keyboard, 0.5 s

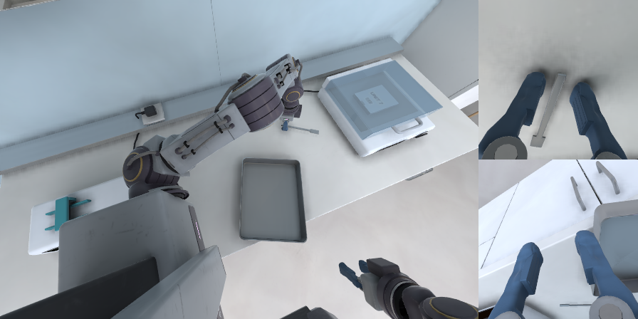R 260 426 -97, -2 99 16, -100 0 -10, 31. L 186 554 370, 16 99 -4, 24 0 97, 23. Base. Camera 569, 0 93 36, 100 0 0

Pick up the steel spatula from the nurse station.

L> f3 x10
